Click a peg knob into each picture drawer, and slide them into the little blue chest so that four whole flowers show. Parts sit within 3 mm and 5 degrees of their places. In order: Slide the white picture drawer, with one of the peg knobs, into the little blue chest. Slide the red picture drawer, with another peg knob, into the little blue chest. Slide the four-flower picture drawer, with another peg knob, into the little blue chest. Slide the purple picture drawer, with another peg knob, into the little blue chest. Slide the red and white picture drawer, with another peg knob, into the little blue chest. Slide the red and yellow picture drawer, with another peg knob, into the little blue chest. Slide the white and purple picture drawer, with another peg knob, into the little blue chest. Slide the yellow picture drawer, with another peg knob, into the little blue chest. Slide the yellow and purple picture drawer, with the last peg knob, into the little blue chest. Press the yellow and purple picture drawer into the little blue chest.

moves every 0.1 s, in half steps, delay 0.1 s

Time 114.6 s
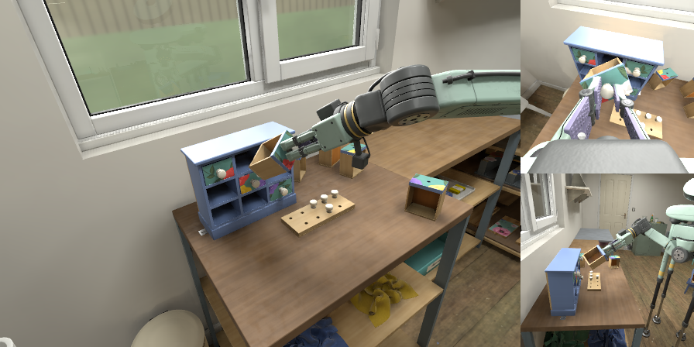C529 R513568392437550560568499573019e639553371

R482540487506520533500e465552528
R483538493507522535500e456552528
R483536498509520534500
R481534499507520535500
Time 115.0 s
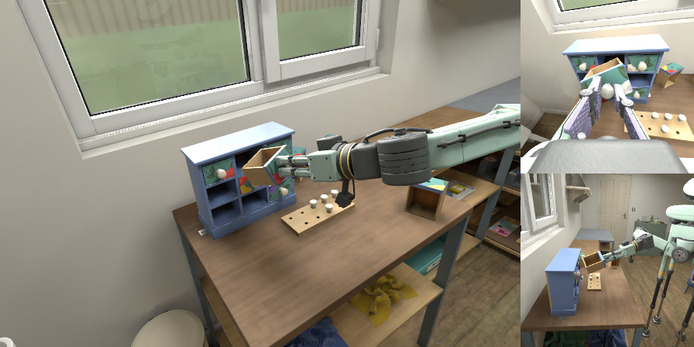C529 R509577390437531571577513563019e633563377

R482530500507520535500
R484526504509520534500
R485524506508518532500
R489516506507516526500e452538508
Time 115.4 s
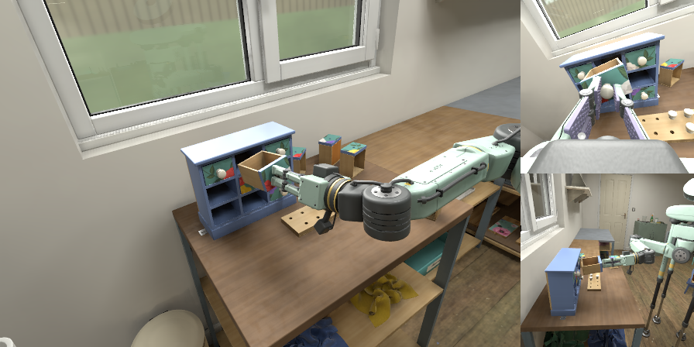C529 R505583390442511581580530553019e621578382

R491512505506512520500e462524505
R495506503504506512500e479510502
hold
R500496500501500502500
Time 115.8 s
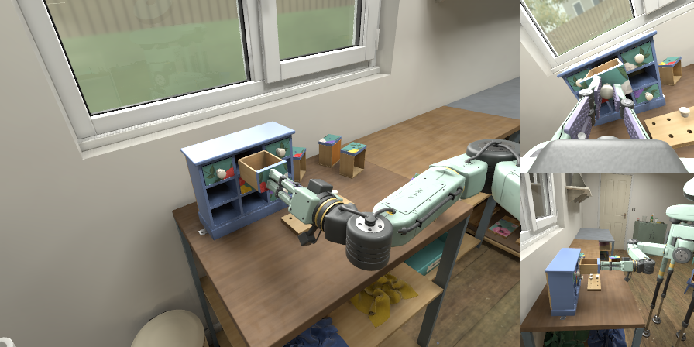C529 R503587391449500586579540547019e613584383

R502498499
hold
hold
R497500504501502502500
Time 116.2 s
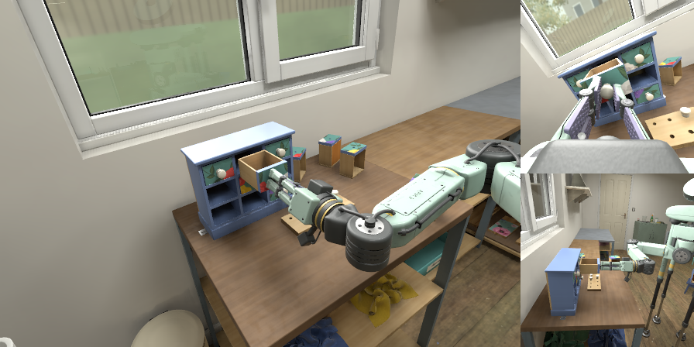C529 R503586391449499586578540547019e613584383

R494500510503502501500
R491500514
R491498516
R491498516
